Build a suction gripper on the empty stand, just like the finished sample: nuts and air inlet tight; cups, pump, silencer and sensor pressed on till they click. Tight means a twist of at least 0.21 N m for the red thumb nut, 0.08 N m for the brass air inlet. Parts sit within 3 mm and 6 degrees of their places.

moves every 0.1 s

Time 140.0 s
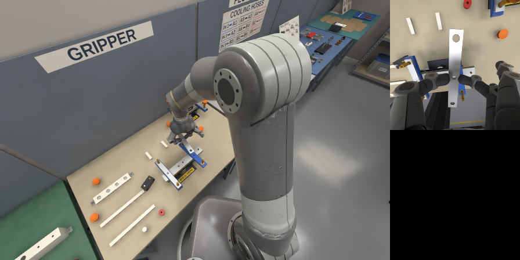C554 R484670360499600502585500553016t500477658i530599675m500517660r470599675e521533294

R532515478498487499500
R517519488499491500500
R507518496499495500500
R502512499
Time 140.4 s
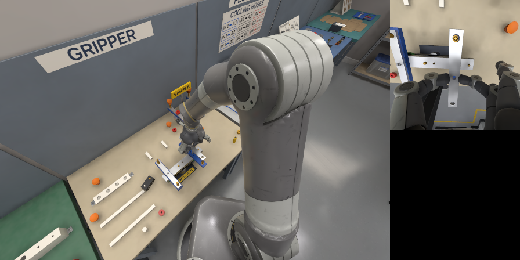C554 R495678352499600500573501569016t500477658i530599675m500517660r470599675e525533295

R500505500
R500501500
R500500500
hold
hold
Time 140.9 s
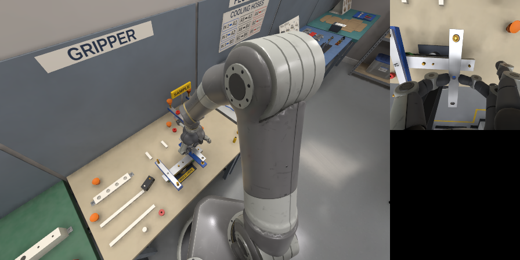C554 R495679352499600500573501569016t500477658i530599675m500517660r470599675e524533296

R501501500501499499500
R500502500502497499500
R500505500
R500508500
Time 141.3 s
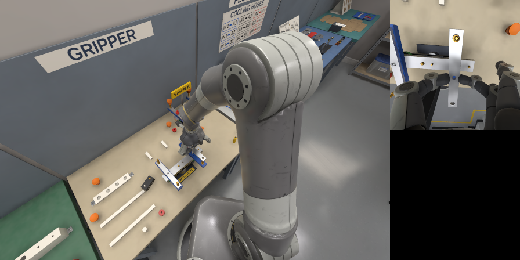C554 R495680352500600502571499571016t500477658i530599675m500517660r470599675e523534296

R501509500
R500508500
hold
R500501500
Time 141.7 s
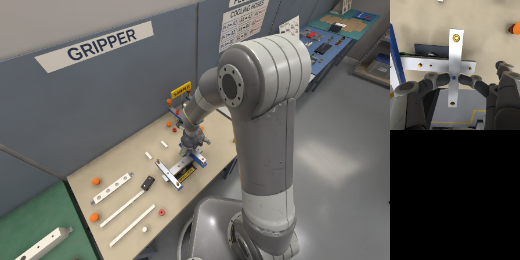C554 R495684352500600501571499570016t500477658i530599675m500517660r470599675e522535299

hold
hold
R500507500
R500513500
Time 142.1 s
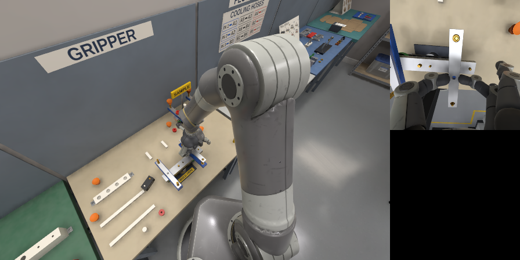C554 R495685352500600502571499571016t500477658i530599675m500517660r470599675e522536300

R500513500
R500509500
R501505499
hold
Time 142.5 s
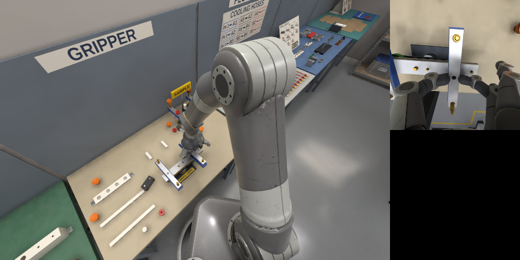C554 R495689352500600501571499571016t500477658i530599675m500517660r470599675e520538303

R500500500
hold
hold
R500502500500501500500
R500506500500503500500
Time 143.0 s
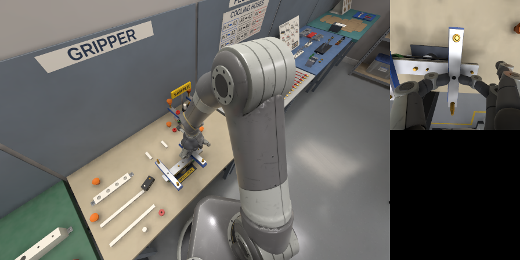C554 R495690352500600502571499570016t500477658i530599675m500517660r470599675e520538303

R500508500
R500507500
R500504500
hold
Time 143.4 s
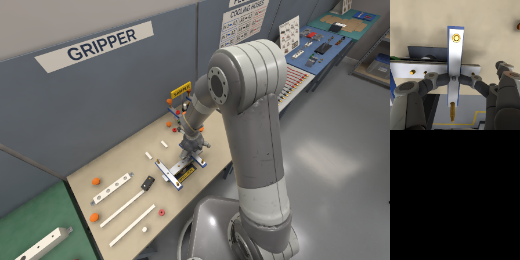C554 R495693352500600501573499569016t500477658i530599675m500517660r470599675e519539305

hold
hold
Rt500508496m500486493
Rt500499500m500499500
Rt500498500m500501500
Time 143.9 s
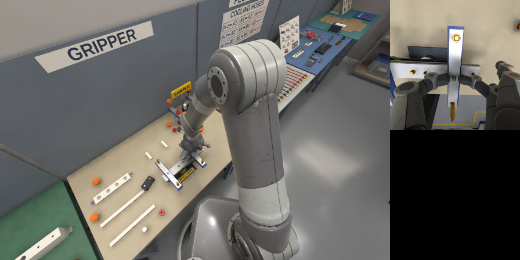C554 R495693352500600502573499569016t500477658i530599675m500517660r470599675e519539305

Rt500497500m500503500
Rt500496500m500504500
Rt500492501i500507496m500510500r500507496
Rt500494500i500514491m500510500r500514491
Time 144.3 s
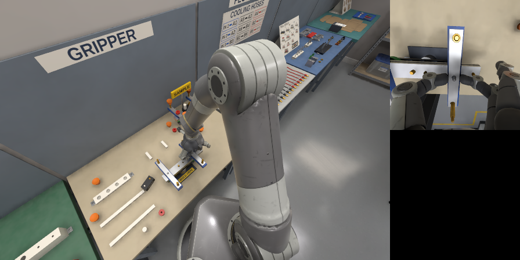C554 R495693352500600502573499569025t500473658i530600674m500522661r470600674e519539305

Rt500497500i500519487m500507500r500519487
Rt500499500
Ri500512491r500512491
Ri500507494r500508494
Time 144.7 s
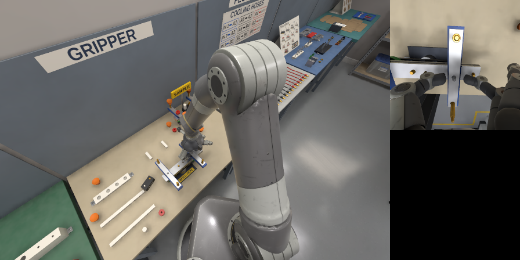C554 R495693352500600502573499569036t500469658i530618663m500528661r470618663e519539305

Ri500505496
R500497500
R500490500i500504496r500501499
R501485500i500502498r500502498
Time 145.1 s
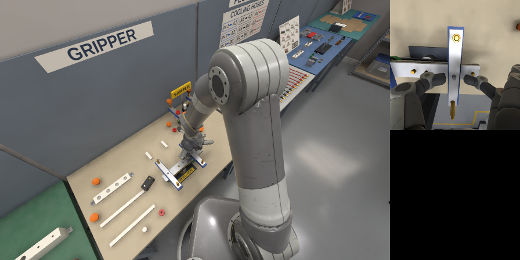C554 R495691352500600502573499569036t500469658i530624658m500528661r470623659e520538303

R501482500
R500486499i500503497
Rr500503497
R500499500
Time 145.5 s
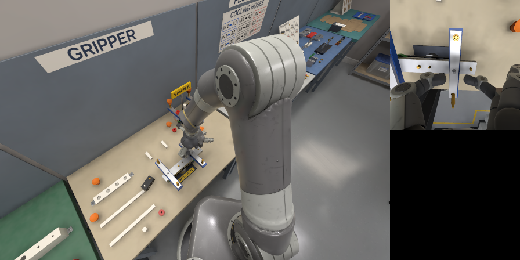C554 R495686352500600502573499569036t500469658i530623659m500528661r470623659e521536300

R500500501
hold
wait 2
Rt500493507m500507506
Rt500477518m500526517
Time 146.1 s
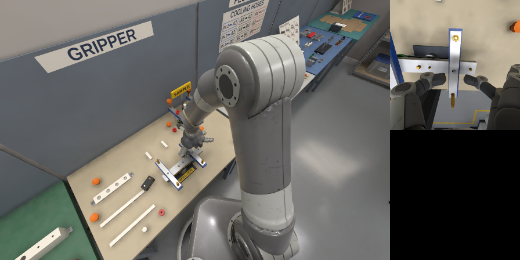C554 R496686352500600502573499569039t500468659i530623659m500530662r470622659e521536300

Rt500456520m500548518
Rt500448511m500552510
Rt500464503
Rt500479497m500516498
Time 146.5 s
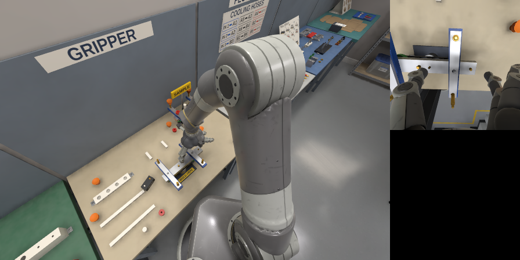C554 R496686352500600502573499569146t500417679i530623659m500586679r470622659e521536300

Rt500490497
hold
R500498500t500501499i500502498m500496500r500502498
R500491500500499500500t500511500m500488500
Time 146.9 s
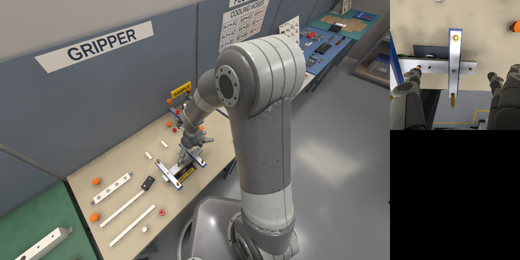C554 R496685352500600502573499569152t500409676i530622659m500589679r470622659e522536300

R499482498500496500500t500511500
R495471490500487500500t500510499m500490499
R490464480500477500500t500508499m500490499
R482468467500468500500t500507499m500490499
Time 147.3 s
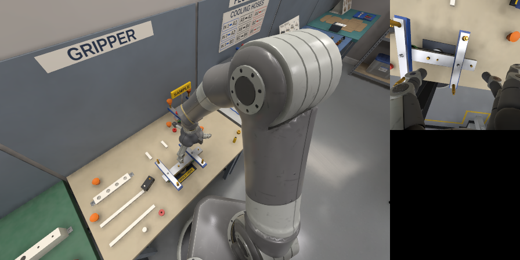C554 R494676349500600502562499578132t500421676i530622660m500576678r470621660e526530289

R476479455499462499500t500506500m500489500
R473490449499458499500t500507500m500488500
R472497448499455499500t500507500m500487500
R472502448499453500500t500508500m500488500
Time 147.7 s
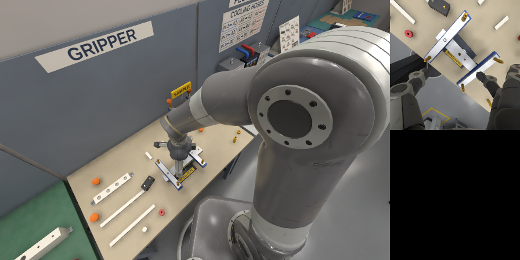C554 R482668327500600502498498600107t500430676i530622660m500559678r470621660e528525277

R471505448499451500500t500509500m500488500
R471510447499451499500t500509500m500488500
R472515448499451499500t500509500m500488500
R473521450498452500500t500509500m500488500
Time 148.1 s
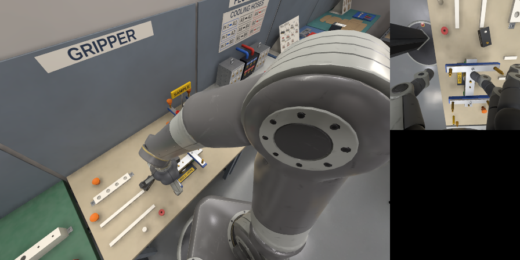C554 R469672304500600502430499572083t500439676i530622660m500545678r470621660e524526275

R475527453498453500500t500510500m500488500
R477536459499456500500t500510500m500495500
R480544465499459500500t500510500m500495500
R486549475499464501500t500511500m500496500
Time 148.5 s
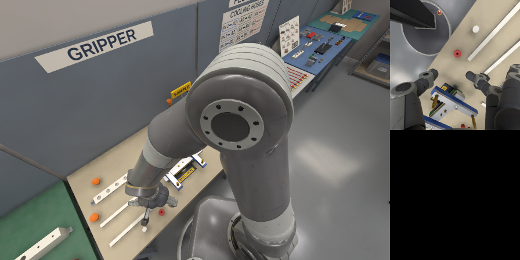C554 R459687285501600500401501511063t500450676i530622660m500536678r470621660e509533284

R492549484500470501500t500512500
R497540492500480501500t500512500
R499527497500489501500t500503499m500494499
R500513500t500512497i500500499m500480494r500500499
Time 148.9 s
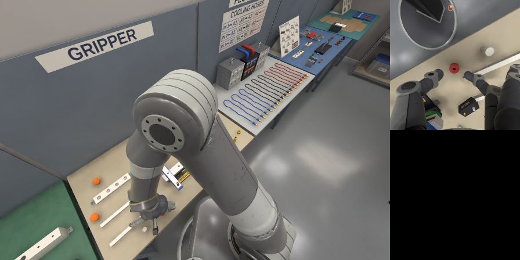C554 R457704281501600500402501478047t500461676i530622660m500531678r470621660e492543288

R501504501500499501500t500503499i500503497m500498499r500503497
Rt500513498i500501499m500489497r500501499
Rt500500501i500505496m500512503r500505496
hold
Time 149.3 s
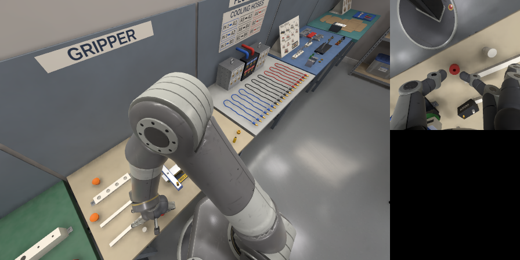C554 R457706281500600500403500477028t500470674i530619662m500521675r470619662e491544288

hold
R500505500i500504496r500504496
R500510500
R500512500r500503497
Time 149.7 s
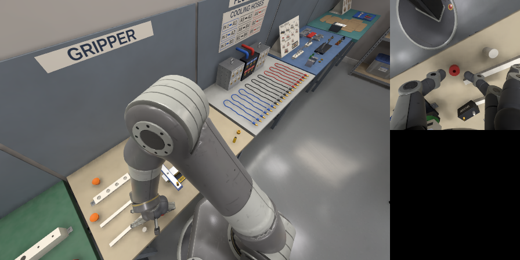C554 R457707281500600500403500477042t500466676i530622659m500532678r470622659e489545288

R500512500i500504496r500504496
R501510500
R501508500
R501505500
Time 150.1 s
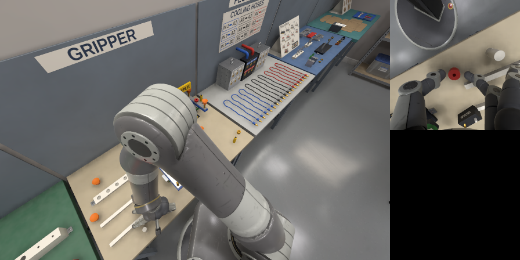C554 R457712281500600500403500477042t500466676i530621660m500532678r470622660e484548287

hold
R500500500
hold
Rt500503500i500503497m500497500r500503497
Rt500511500m500489500
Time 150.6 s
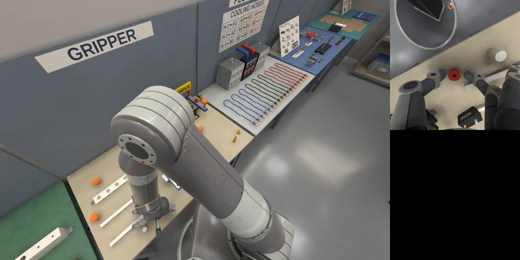C554 R457713281500600500403500477040t500468676i530621660m500531678r470621660e484549286

Rt500502500m500497500r500503498
Rt500501500m500499500r500504497
Rt500504500m500496500
Rt500504500m500496500
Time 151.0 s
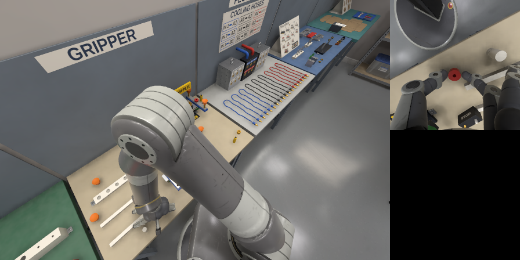C554 R457713281500600500403500477032t500471676i530620661m500526678r470624658e484549286

Rt500504500m500496500
Rt500501500m500499500
Rt500503499i500503498m500493498r500499500
Rt500507498i500499501m500488496r500496503
R500499500t500509497i500494505m500486495r500493506
